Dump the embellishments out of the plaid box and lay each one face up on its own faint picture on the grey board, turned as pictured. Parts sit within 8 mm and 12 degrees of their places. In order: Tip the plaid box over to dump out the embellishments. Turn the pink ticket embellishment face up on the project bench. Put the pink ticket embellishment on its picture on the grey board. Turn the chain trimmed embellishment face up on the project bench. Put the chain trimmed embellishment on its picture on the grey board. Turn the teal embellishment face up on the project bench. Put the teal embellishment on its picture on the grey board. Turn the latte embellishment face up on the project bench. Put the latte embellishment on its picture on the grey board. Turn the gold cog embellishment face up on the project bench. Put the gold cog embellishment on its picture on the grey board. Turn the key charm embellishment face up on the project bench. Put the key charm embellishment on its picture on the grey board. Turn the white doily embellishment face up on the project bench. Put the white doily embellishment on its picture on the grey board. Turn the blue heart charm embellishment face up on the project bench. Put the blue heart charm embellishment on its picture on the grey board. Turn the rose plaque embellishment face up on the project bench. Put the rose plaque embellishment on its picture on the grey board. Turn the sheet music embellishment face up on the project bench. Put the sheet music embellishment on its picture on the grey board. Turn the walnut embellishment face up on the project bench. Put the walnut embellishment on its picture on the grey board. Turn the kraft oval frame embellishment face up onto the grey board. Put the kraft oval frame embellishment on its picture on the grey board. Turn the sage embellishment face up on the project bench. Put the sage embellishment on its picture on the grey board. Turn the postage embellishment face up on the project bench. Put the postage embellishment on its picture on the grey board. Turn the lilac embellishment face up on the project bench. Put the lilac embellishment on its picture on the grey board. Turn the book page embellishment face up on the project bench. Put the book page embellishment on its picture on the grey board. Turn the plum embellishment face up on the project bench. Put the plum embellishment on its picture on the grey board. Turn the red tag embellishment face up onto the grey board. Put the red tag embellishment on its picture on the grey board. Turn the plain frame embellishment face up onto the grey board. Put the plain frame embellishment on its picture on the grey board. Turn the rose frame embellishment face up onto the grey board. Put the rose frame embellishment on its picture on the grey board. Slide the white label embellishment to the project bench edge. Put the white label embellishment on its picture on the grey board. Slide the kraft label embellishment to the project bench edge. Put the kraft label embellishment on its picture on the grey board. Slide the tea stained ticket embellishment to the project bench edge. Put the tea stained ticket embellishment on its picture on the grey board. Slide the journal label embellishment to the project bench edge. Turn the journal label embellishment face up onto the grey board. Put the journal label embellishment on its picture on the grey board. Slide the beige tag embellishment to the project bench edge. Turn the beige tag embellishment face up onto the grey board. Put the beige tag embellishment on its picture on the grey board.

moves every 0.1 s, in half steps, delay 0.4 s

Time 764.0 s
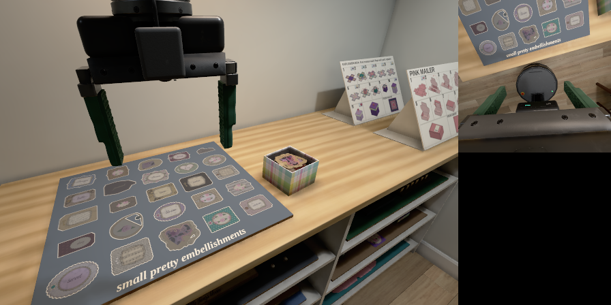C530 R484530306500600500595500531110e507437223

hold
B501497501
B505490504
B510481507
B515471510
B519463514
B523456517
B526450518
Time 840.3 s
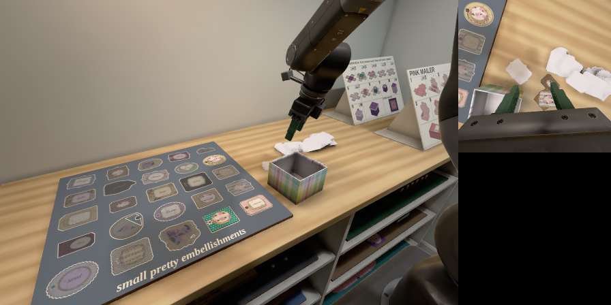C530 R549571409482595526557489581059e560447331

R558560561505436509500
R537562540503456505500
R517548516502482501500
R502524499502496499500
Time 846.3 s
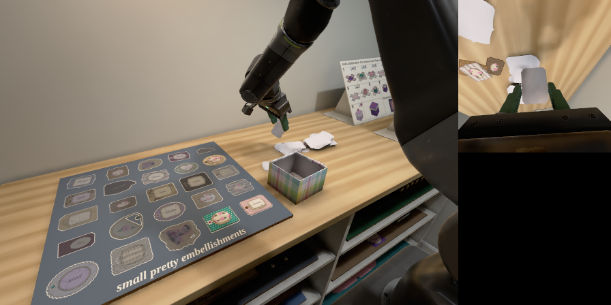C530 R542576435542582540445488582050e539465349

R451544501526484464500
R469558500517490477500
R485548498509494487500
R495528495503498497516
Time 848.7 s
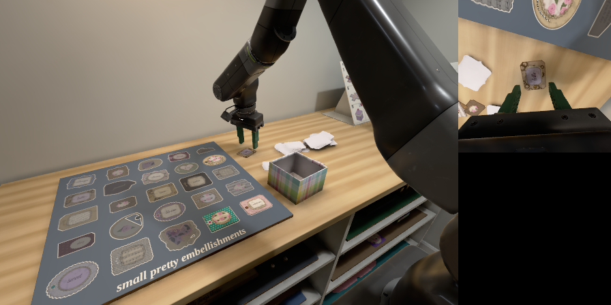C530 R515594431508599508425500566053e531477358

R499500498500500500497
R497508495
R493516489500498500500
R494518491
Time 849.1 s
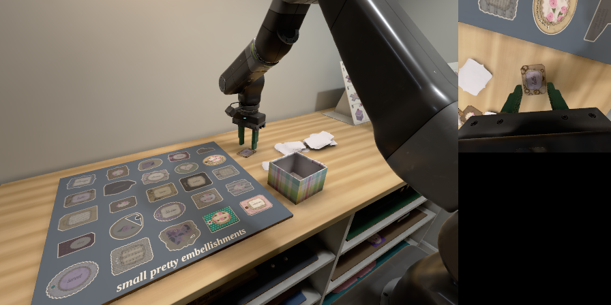C530 R515594431500600500425500566047e533478360

R496518493500498500500
R499514496
R499508498
hold
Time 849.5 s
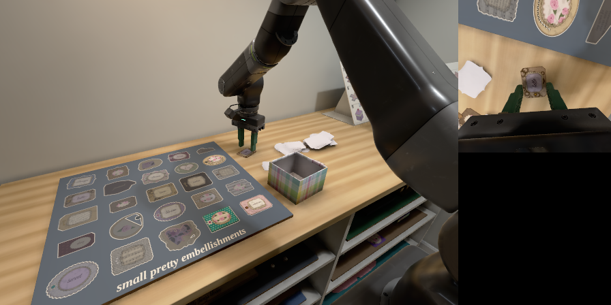C530 R513597430500600500424500566044e532479361

hold
R499500498500500500497
hold
hold
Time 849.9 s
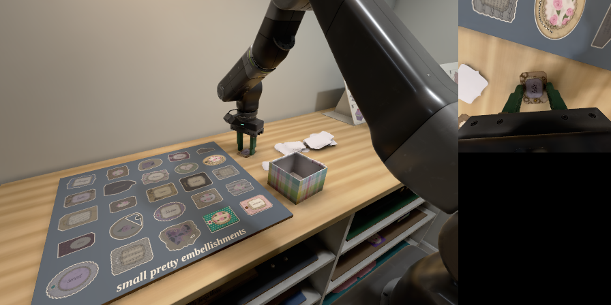C530 R513600429500600500424500565044e531480361

R501498498
R501498498500500500497
hold
R500498500500500500497
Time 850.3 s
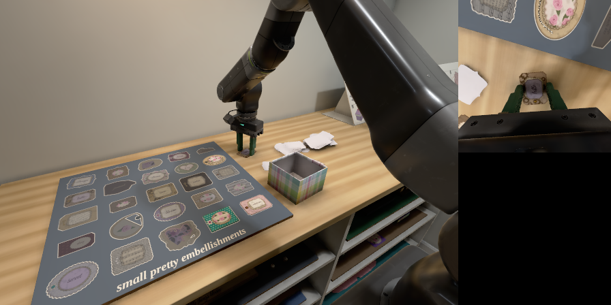C530 R513600429500600500424500565041e531481361

hold
R501498498500500500497
hold
R501498498500500500497
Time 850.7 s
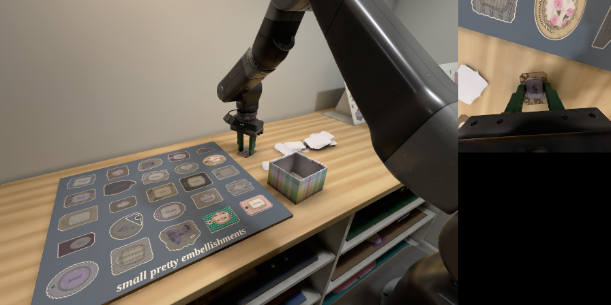C530 R513600429500600500424500565035e531480361

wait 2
R500488500
R500478500
R501474498
R501474498
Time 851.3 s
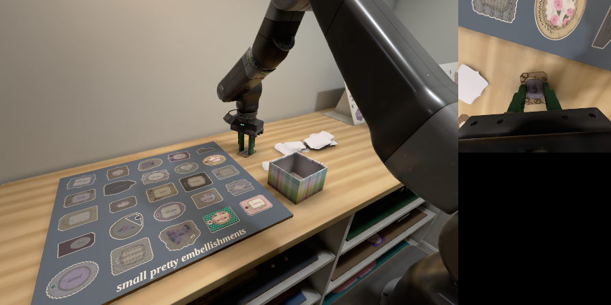C530 R513600429500600499424501565032e531480361

hold
R499494498
hold
hold
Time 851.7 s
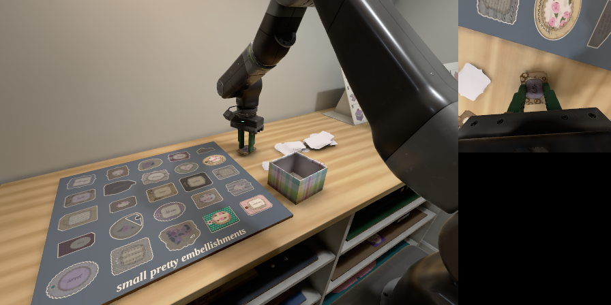C530 R513596429500600499424501565032e532479360

hold
hold
R502500499
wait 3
R492490492500510500500
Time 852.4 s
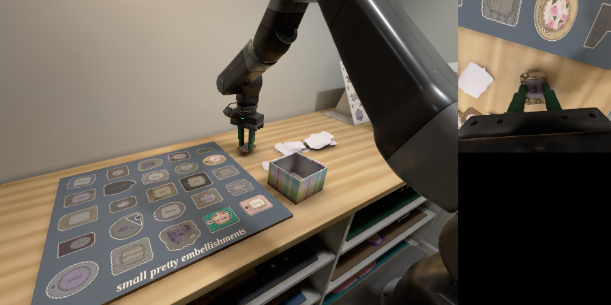C530 R513594429500600499424501565032e532478360

R475480484500522500500
R446476469502546499500
R420480455502570499500
R400486444500586500500
R390492438500596500500
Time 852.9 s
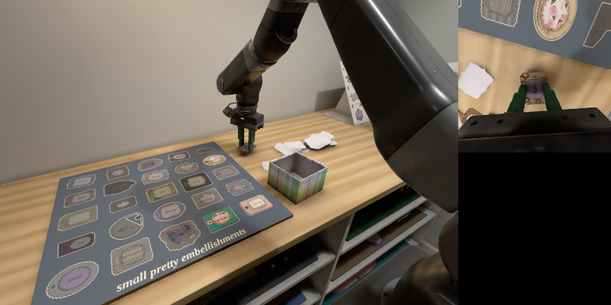C530 R512594429500600499426501567032e532477359

R386494437501600502500
R386496437501600502500
R388496437498602501500
R387496435498602501500
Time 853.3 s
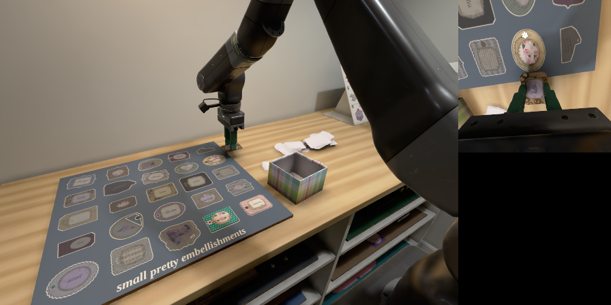C530 R493590418501600500475500597032e521475350

R388496437501602502500
R388496437501600502500
R388496437500600500500
R388496437500602500500
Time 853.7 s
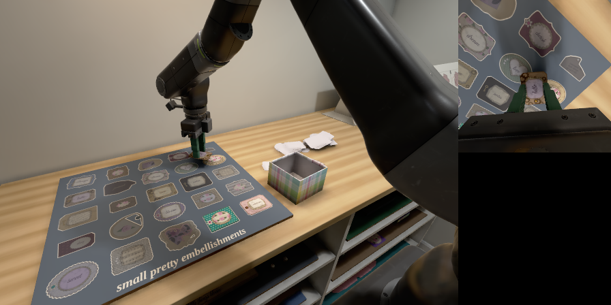C530 R467589404500600500550500586032e509478341

R388496439501602502500
R388496439501600502500
R388498437501600502500
R390502438501600502500
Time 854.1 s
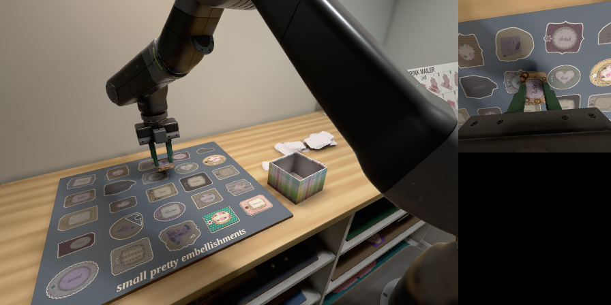C530 R445588392501600500593499536032e500482334

R395508441501596502500
R407518446501586502500
R437532465501560502500
R471540483499532502500
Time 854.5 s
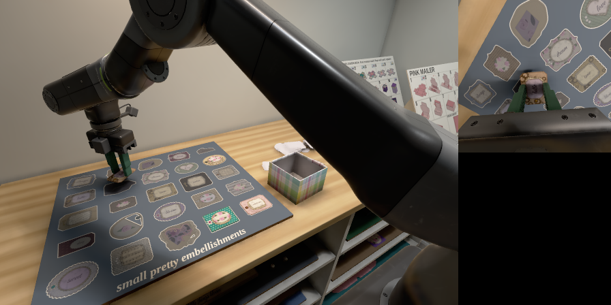C530 R416588376501600501588500452032e484497324

R492530494
R499514498501502502508
hold
hold
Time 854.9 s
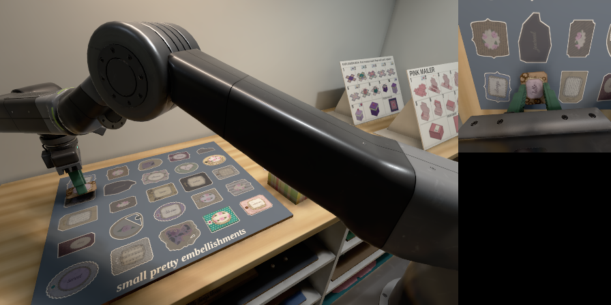C530 R398594366501600500550500413032e475514321

hold
hold
hold
hold
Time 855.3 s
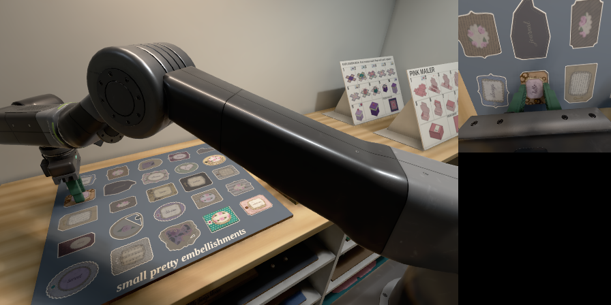C530 R397597366500600500547500412034e475515320

hold
R504498499
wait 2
R511482503500496500500
R527466509499490498527
R560456523501474496500
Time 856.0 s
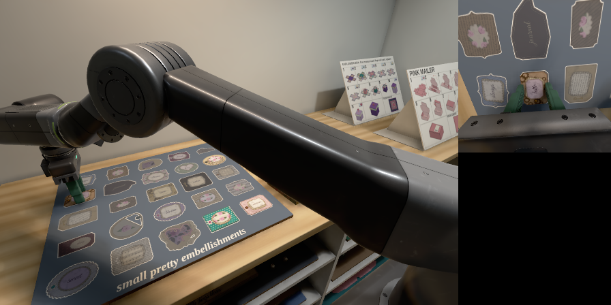C530 R397597366500600500548500412040e475515320

R593460537500458494500
R614466546500448494500
R623478548502444493500
R626484547502442493500
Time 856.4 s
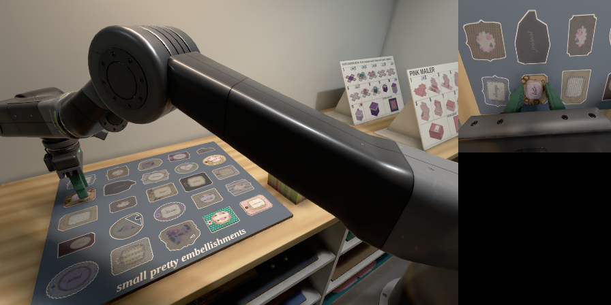C530 R402593368501600500553500415040e477510321

R627488549504440491500
R627490551506440492500
R627490549506442492500
R627488549506442492500
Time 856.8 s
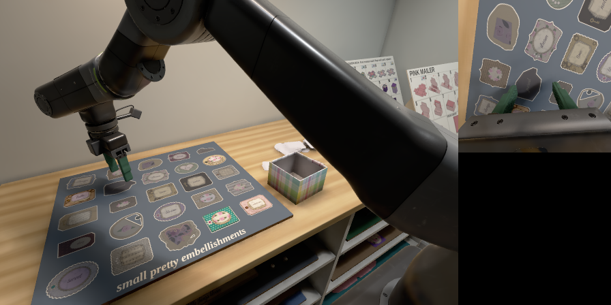C530 R427587378505600503582497443067e488490325

R625490549507440494500
R625490549507440496500
R627490549507442496500
R627490549507442496500
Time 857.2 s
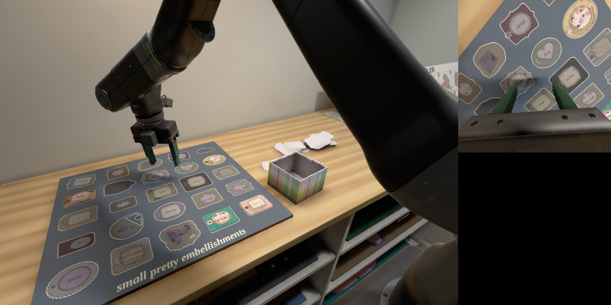C530 R455585389508599510599494485067e502476329

R625490551508440498500
R625490549510440499500
R627490549510440499500
R625490549508440500500
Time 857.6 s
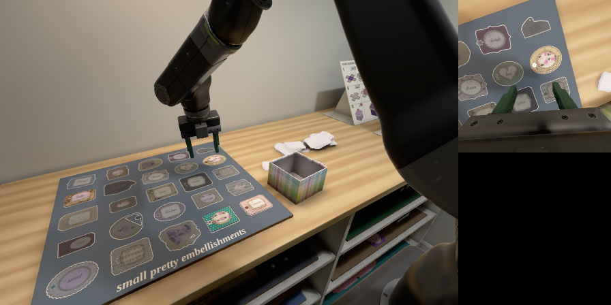C530 R482583401504598518595491530067e517465333

R625490549508442500500
R623490548509442502500
R620492545507442502500
R620492547507442502500
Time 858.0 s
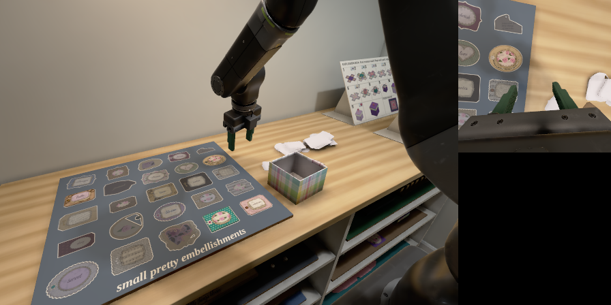C530 R514581413492597524568487572067e538457339

R620492547507442502500
R620494547505440505500
R621496549505438505500
R618506547505442505500
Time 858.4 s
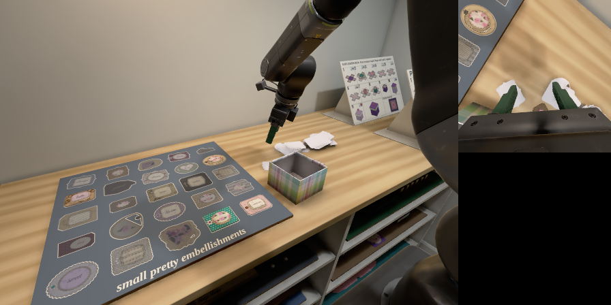C530 R541579424479595524531484594067e555457346

R608518541503448505500
R576528527503462505500
R539530512503478503500
R513518503
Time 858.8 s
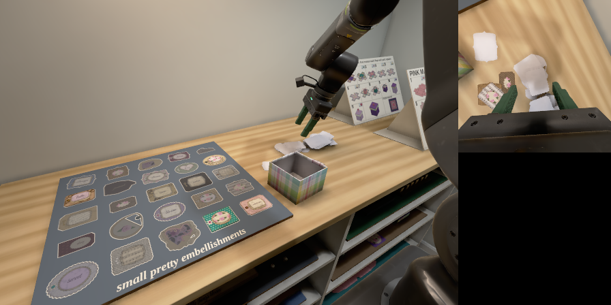C530 R568579435466593515488480597067e573464357

R504506499
hold
hold
hold
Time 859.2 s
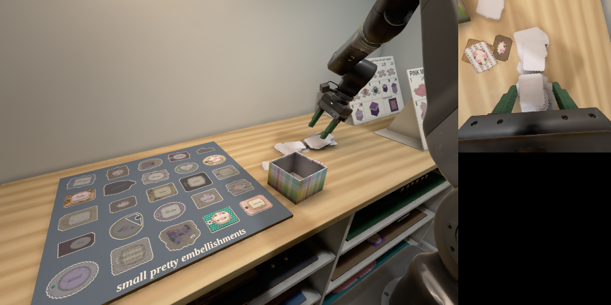C530 R579585440461592509470478593067e580472365

hold
R497498497
R495498497
R495498497
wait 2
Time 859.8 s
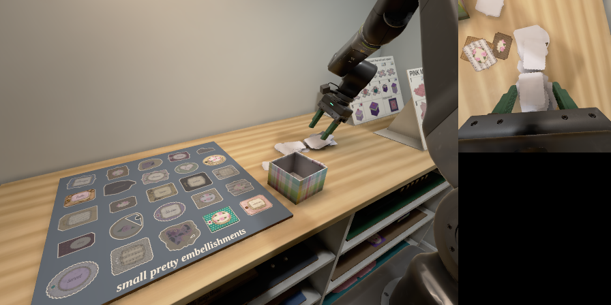C530 R579586440461592509470478593067e580472365

R499500498
R499512496
R499524496
R497532497
R497532497
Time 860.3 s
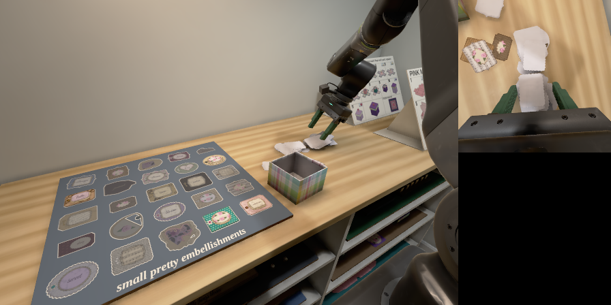C530 R578586440461592509470478593067e580472365

R499522496
R499510496
R499502498
hold
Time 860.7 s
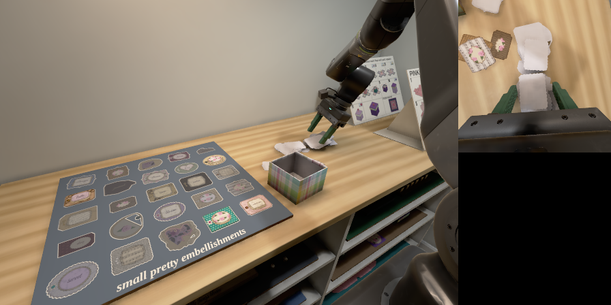C530 R578592440461592509470478593067e580475368

hold
hold
hold
R499498498500498500497
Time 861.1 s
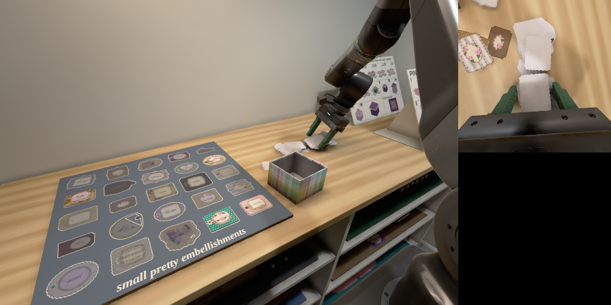C530 R578594439461592509470478593067e580476368

hold
hold
hold
R499498498501500502497
hold
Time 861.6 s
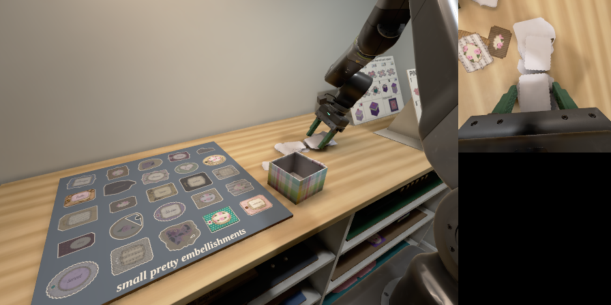C530 R578594440461592509470478593067e580476368

R499498496500500500497
R499498496
R499498498500500500497
hold
